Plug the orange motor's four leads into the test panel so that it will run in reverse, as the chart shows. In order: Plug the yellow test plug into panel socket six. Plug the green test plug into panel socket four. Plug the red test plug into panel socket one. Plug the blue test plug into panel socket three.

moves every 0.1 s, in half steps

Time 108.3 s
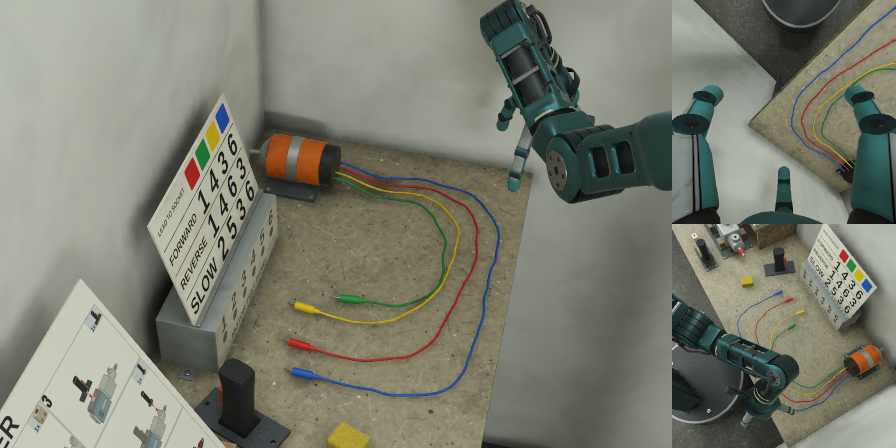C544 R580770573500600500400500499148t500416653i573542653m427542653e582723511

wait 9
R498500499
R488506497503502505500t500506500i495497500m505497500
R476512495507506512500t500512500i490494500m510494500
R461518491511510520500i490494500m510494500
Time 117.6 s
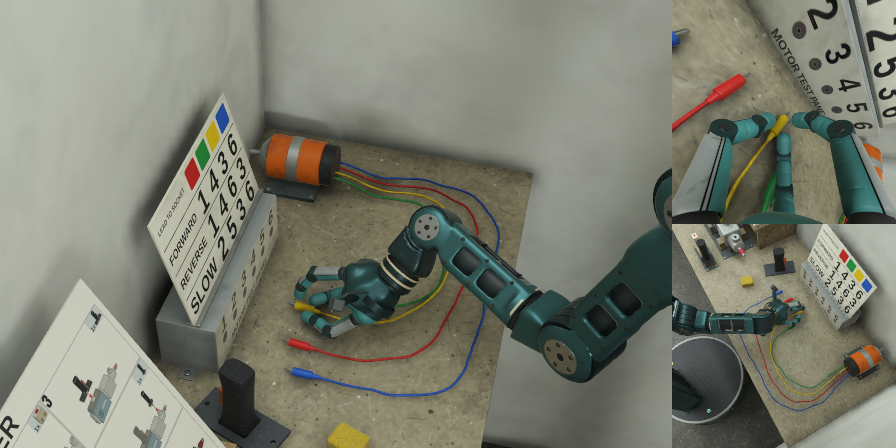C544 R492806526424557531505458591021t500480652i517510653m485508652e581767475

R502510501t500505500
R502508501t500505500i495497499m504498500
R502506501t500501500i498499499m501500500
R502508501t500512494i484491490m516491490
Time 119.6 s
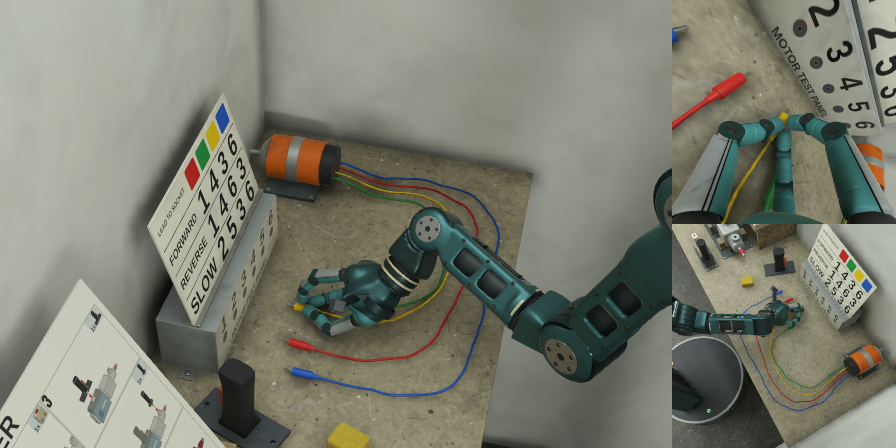C544 R492807526423557530505459591006t500490650i512507653m491505651e581767475

hold
R502490499
R502468499
R499436502
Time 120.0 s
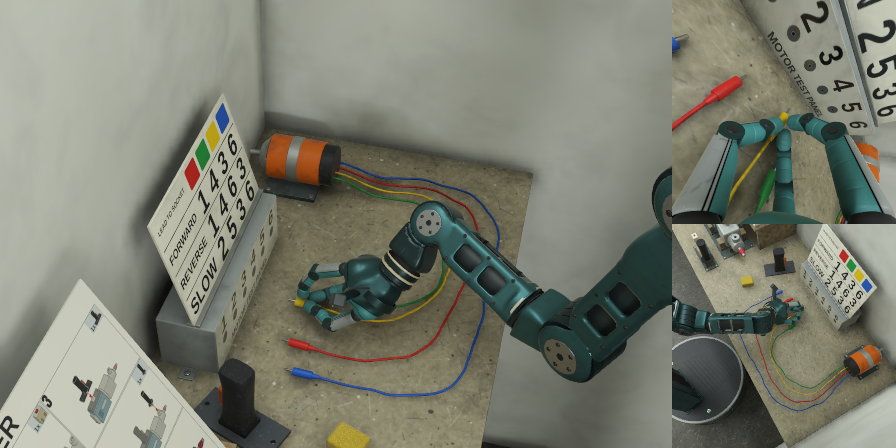C544 R493802526424558530505459591006t500490650i512507653m491505651e582768475

R500416506500498500500
R498414529499498498500
R496426553499500496500
R490452578498500493500
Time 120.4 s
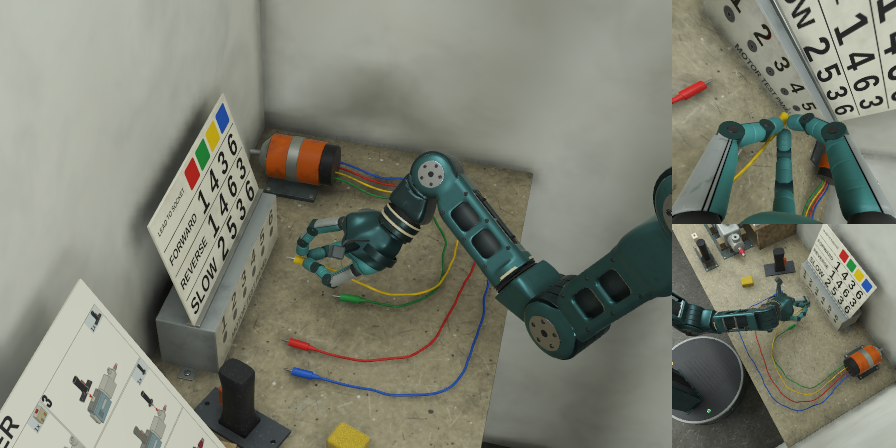C544 R492785534425559530504459591006t500490650i512507653m491505651e577764482

R490480593498500493500
R489500599498500493500
R489516590498500493500
R488538563
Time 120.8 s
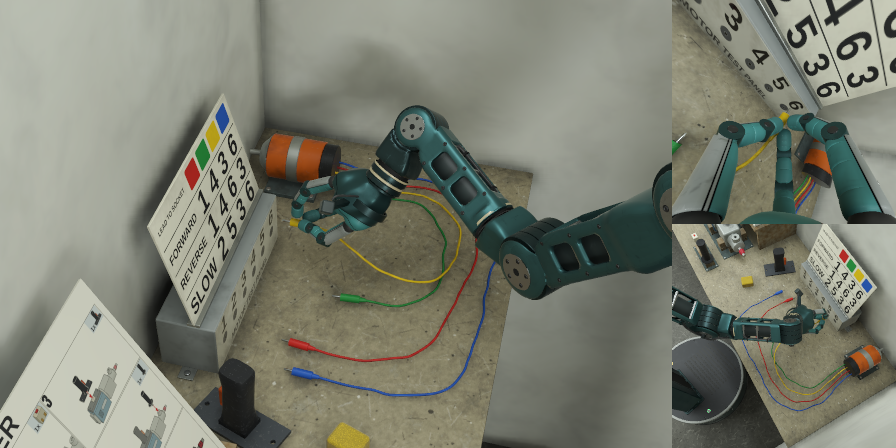C544 R490787554428563528501461592006t500490650i512507653m491505651e570754498

R489556532
R489554509501500498500
R491538502
R496522501
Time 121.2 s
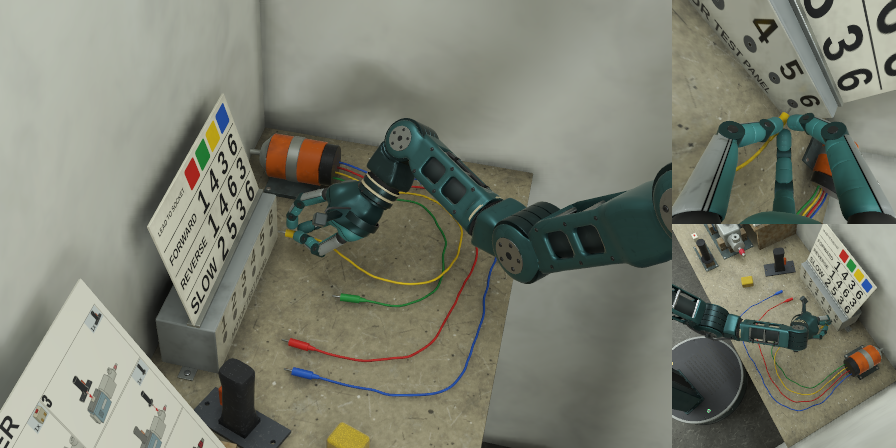C544 R488797556428564528501461592006t500490650i512507653m491505651e567750502

hold
hold
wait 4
R498498499
R494496500499500498500
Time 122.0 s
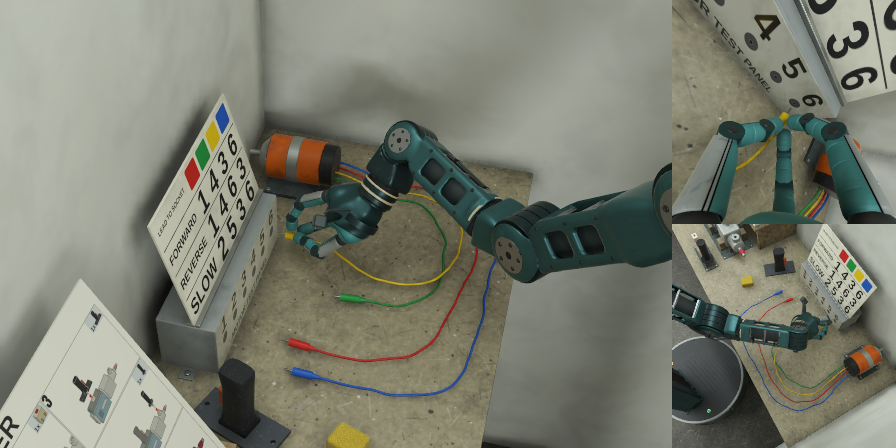C544 R488797556428564528501461592006t500490650i512507653m491505651e567750502

R489496501499502496500
R487498503
R489500503
R489500503
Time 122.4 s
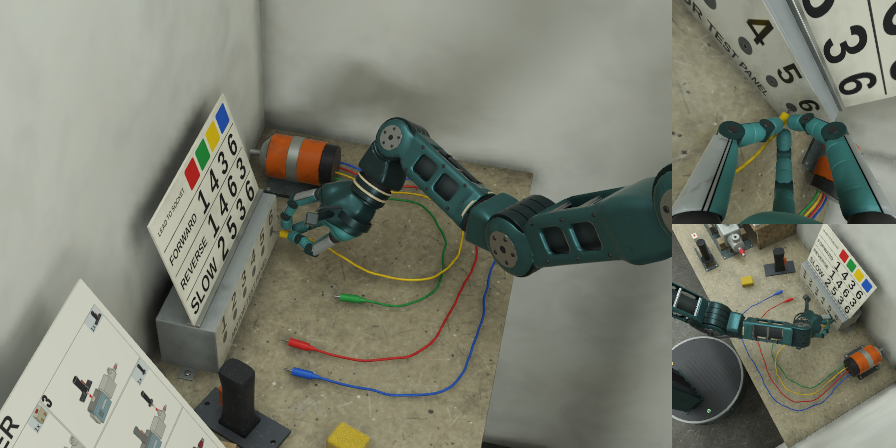C544 R485797557430566528501461592006t500490650i512507653m491505651e565748503

R489498503
R489496503
R487496503
R482496503
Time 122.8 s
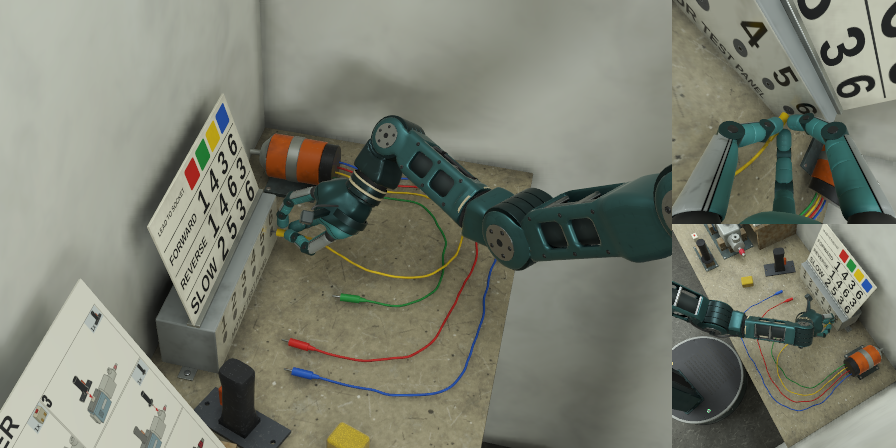C544 R484797557430566528501462592006t500490650i512507653m491505651e563746504

R480496505
R482498505
R478496504
R476496506
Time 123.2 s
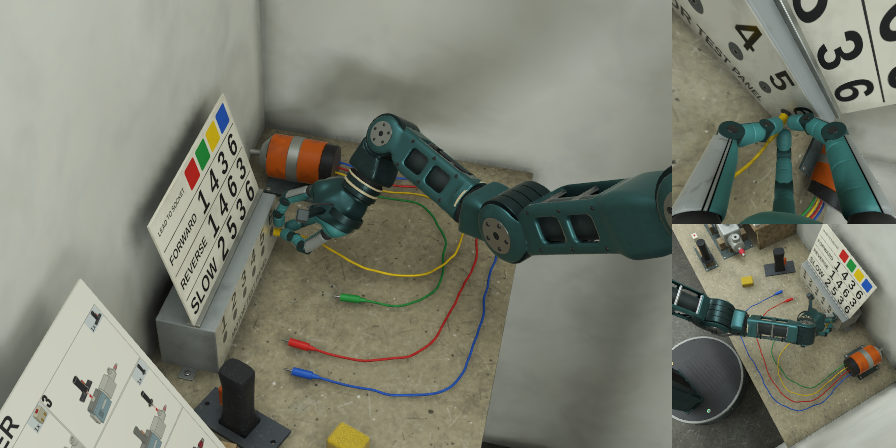C544 R482796558431567528501462593006t500490650i512507653m491505651e562744506

R474496505
R471494506501498502500
R469494508
R469494508
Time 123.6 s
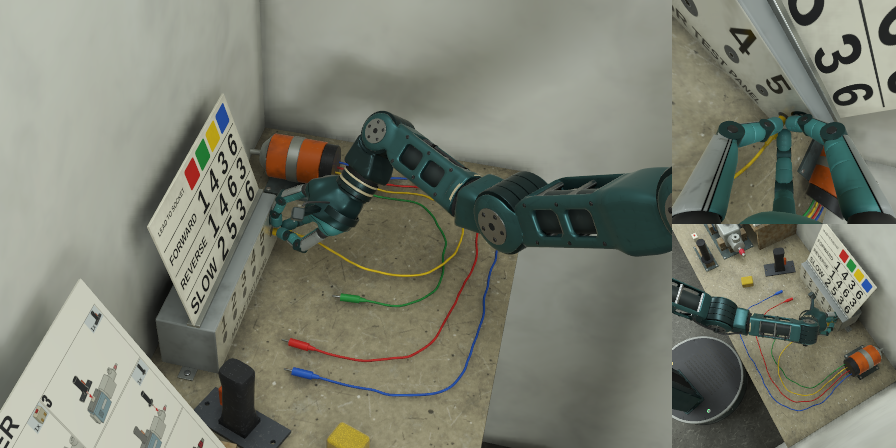C544 R481796558431567527500463593004t500490650i508505651m491505651e560741507

R496504501500500500500i506504502
Ri511506504
Ri515509505
Ri519511507
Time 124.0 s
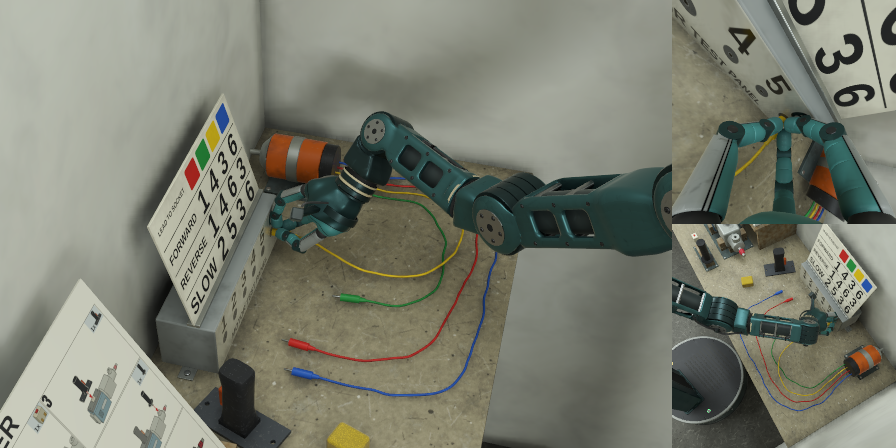C544 R481797558431567527500463593004t500490650i508505651m491505651e560742507

Ri521512507
R496500501
Rt500524484i503502501m532482471
Rt500511494i501501500m516491489
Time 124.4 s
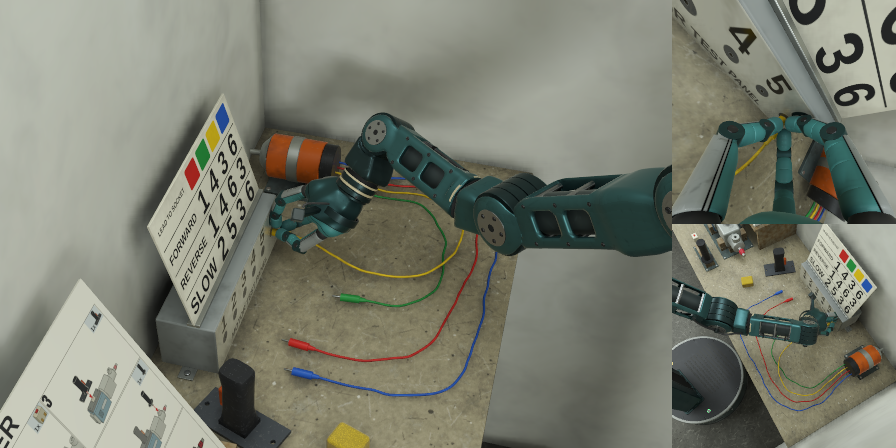C544 R481797558431567527500463593004t500490650i509505651m491505651e560742507

Rt500499500i501500500m499500500
Ri502501501
Rt500498500i504502501m498501500
R496502499t500497500i505503501m497502500
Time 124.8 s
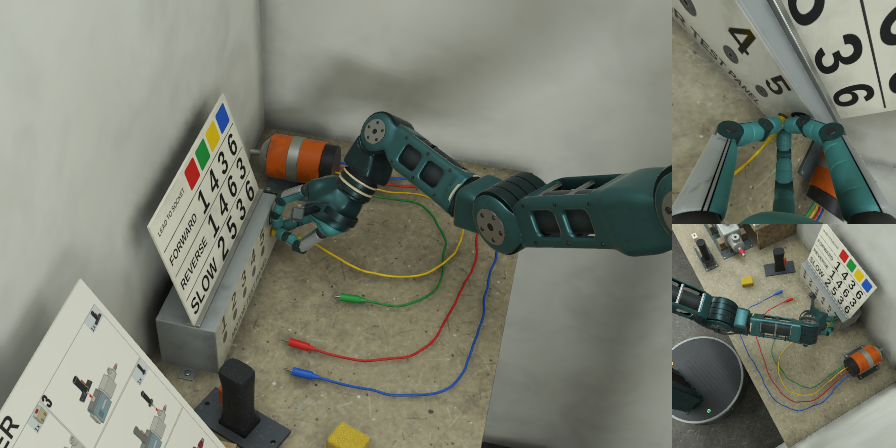C544 R481797558431567527500463593004t500489650i507504650m490506651e560741507

Rt500495500i507504501m496502500
Rt500488502i514508503m489506501
R496500501t500486502i517510503m489506501
Rt500492502i519511504m493504501
